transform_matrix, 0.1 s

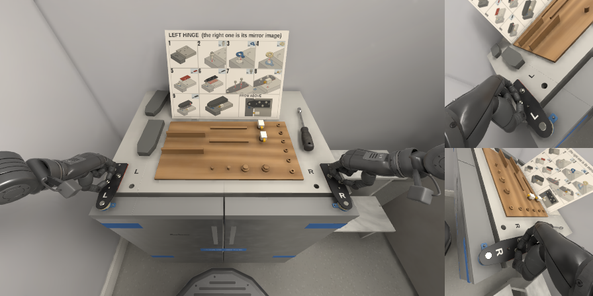R 394 -341 8, 2 2 -100, 71 70 3, 0, tips 17 36 106, 18 56 108, 7 45 64, -10 42 57, -22 41 52. L 392 333 7, 3 -1 -100, -96 26 -3, 0, tips 18 -35 106, 18 -56 108, 7 -44 64, -10 -41 57, -22 -41 52. Base. Head 0 43. Camera 127 0 465, 65 0 -76, 0 -100 0
right matrix: -0.703 0.711 0.020 0.394 0.712 0.702 0.025 -0.341 0.004 0.031 -1.000 0.008; gripper: 0.000; thumb: 0.017 0.036 0.106; index: 0.018 0.056 0.108; middle: 0.007 0.045 0.064; ring: -0.010 0.042 0.057; little: -0.022 0.041 0.052
left matrix: -0.262 -0.964 0.033 0.392 -0.965 0.262 -0.012 0.333 0.003 -0.035 -0.999 0.007; gripper: 0.000; thumb: 0.018 -0.035 0.106; index: 0.018 -0.056 0.108; middle: 0.007 -0.044 0.064; ring: -0.010 -0.041 0.057; little: -0.022 -0.041 0.052
base: 0.000 0.000 0.000
head: 0.001 0.751

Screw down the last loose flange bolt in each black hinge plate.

right matrix: -0.441 0.897 0.027 0.392 0.898 0.440 0.017 -0.341 0.004 0.031 -0.999 0.007; thumb: 0.018 0.044 0.102; index: 0.020 0.046 0.102; middle: 0.007 0.045 0.063; ring: -0.010 0.043 0.056; little: -0.021 0.041 0.052
left matrix: -0.555 -0.831 0.028 0.392 -0.832 0.554 -0.021 0.335 0.002 -0.035 -0.999 0.006; thumb: 0.018 -0.045 0.101; index: 0.020 -0.046 0.103; ring: -0.010 -0.042 0.056; little: -0.022 -0.042 0.051
